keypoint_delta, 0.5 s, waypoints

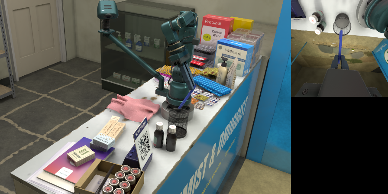R 196 497 1066, 43 87 -26, 51 0 86, 9. Camera 1627, 2 46 89, 100 -4 0

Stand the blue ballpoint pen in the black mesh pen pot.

R490568504502501506497501498
